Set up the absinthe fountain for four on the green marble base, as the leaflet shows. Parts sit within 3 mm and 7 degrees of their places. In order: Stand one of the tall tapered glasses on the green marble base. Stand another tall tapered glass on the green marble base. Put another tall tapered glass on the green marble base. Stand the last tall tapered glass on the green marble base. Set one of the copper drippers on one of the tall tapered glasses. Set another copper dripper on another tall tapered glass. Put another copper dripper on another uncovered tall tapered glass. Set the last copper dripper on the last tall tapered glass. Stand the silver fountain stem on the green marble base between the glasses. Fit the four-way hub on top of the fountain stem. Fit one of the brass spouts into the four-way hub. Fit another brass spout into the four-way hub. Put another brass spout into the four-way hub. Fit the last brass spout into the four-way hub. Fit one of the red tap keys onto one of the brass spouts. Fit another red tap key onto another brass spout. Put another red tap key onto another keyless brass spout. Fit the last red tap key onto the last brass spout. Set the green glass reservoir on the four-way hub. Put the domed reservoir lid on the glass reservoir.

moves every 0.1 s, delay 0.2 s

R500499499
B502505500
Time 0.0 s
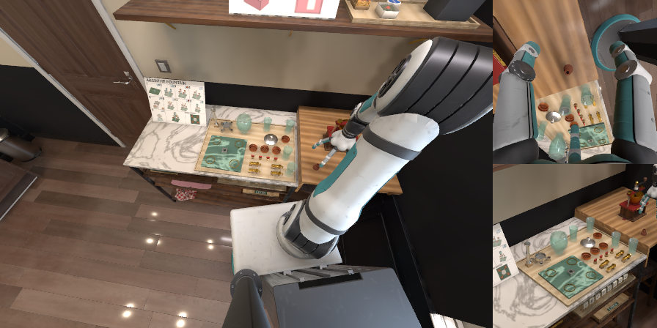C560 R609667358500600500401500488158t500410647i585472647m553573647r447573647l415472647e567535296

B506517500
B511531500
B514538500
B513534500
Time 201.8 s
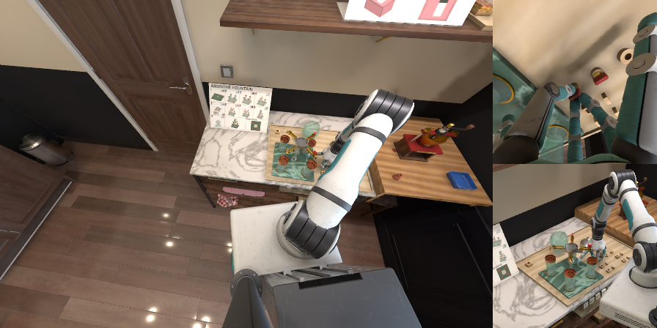C560 R627723377500600500483500401008t500489647i613463629m508511647r493510647l387464629e593577330

Rt500505497m498497498r503496497
Rt500511493i496501504m494493494r506492493l504501503
Rt500518488i494502505m492489490r509488490l506502505
Rt500518488i494502505m491488490r510487490l506502505
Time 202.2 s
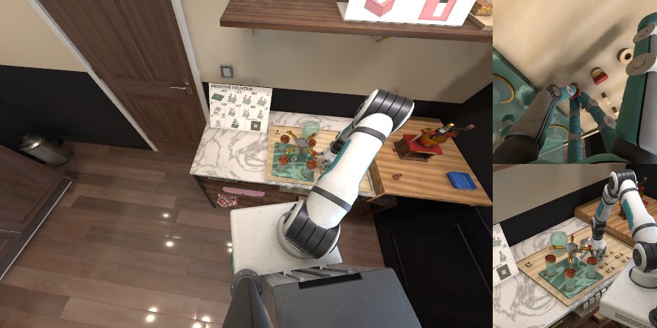C560 R627723377500600500483500401005t500490647i613463629m507509647r494508647l388464630e593577330

Ri494502505m492488492l506502505
Ri494502505l506502505
Ri494502505l506502504
Ri494502504l506502504
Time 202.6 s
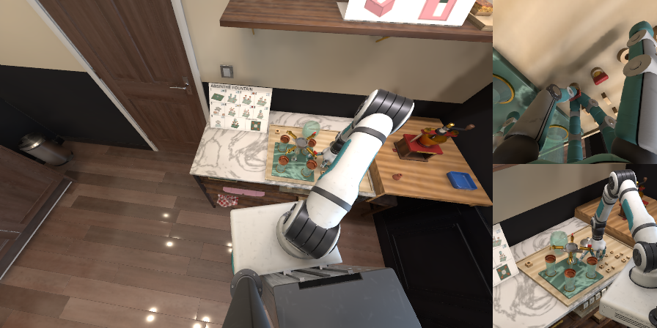C560 R627723377500600500483500401004t500491646i605466636m507509646r494508646l395466635e593577330

R500498499i494502504l507502504
R500492499l507502504
R499485499i495502503
R499476499500498500500l505501503
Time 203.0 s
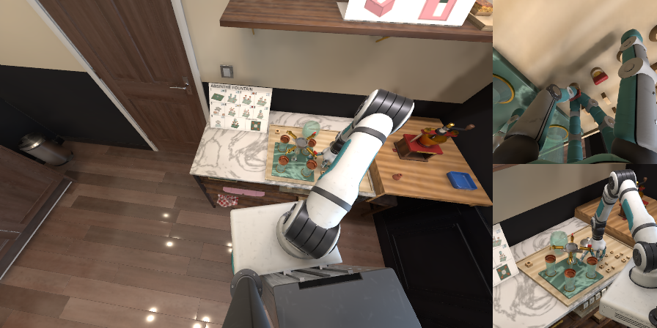C560 R627722377500600500483500401004t500491646i598468641m507509646r494508646l403469640e593576329

R499467499500496500500
R499455499500494500500i496501502r509487490l504501502
R499447499500492500500l504502503
R499443499500489500500
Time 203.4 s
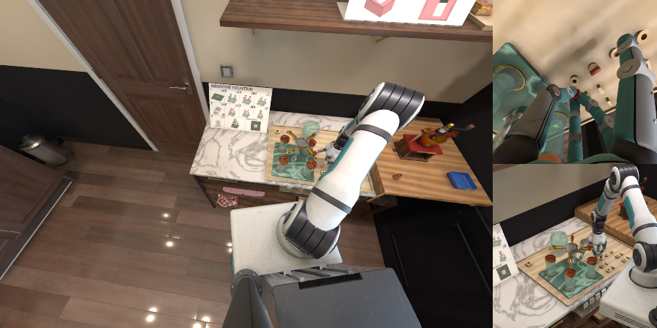C560 R627708377500600500488500401004t500491646i594470643m507509646r494508646l407470643e589566325

R498443499500488500500i497501501m492489492
R493444499500487500500
R485447498500487500500
R473454497500486499500
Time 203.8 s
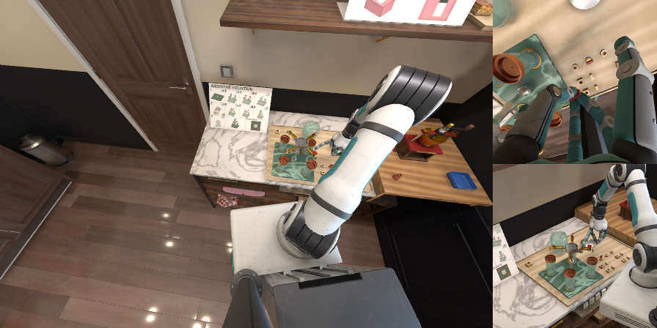C560 R626684377501600501506501400004t500491646i590471645m507509646r494508646l410471645e582552315

R461462497500486499500
R452473496500486500500
R448482495499486500500
R445490495499486500500
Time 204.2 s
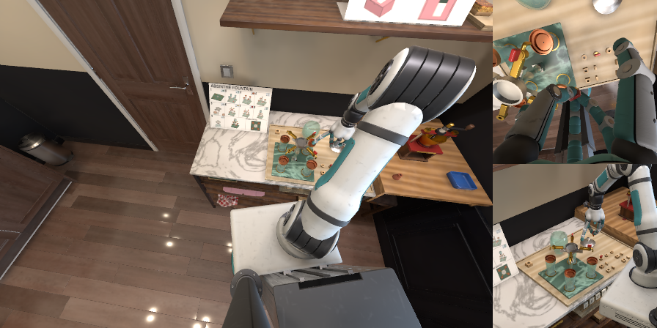C560 R610667376502600502527501404004t500491646i590471645m506509646r494508646l411471646e570541306

R444494496500486500500
R444496496500487500500
R445497495500488500500
R447499495500490500500
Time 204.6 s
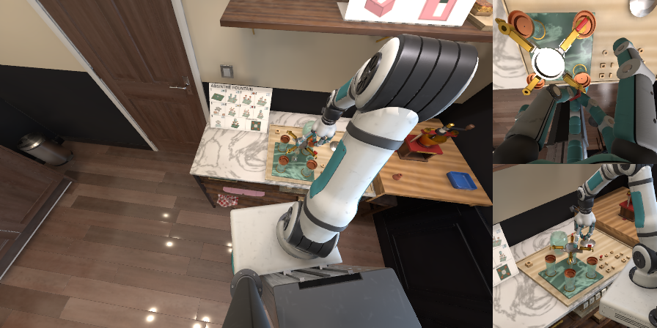C560 R586664375503600501546500411004t500491646i590471645m506509646r494508646l411471646e559535301

R451502496500492501500
R461507497500494501500
R473511497500496501500
R487512498
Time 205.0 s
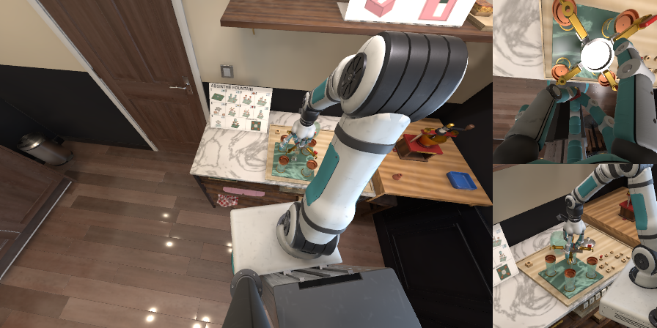C560 R566666374503600502557499418004t500491646i590471645m506509646r494508646l411471646e552534299

R497511498500499501500
R501507499
hold
hold
